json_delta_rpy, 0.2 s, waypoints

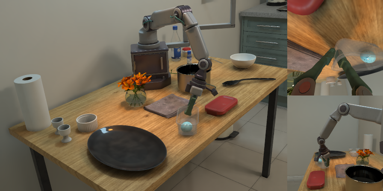R 471 131 35, 13 -37 -92, 97 -16 20, 2. Camera 1663 -66 657, -91 1 -40, 4 100 -8

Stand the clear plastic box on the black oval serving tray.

{"arm": {"position": {"x": 0.1, "y": 0.2, "z": 0.2}, "grip": 0.00}}
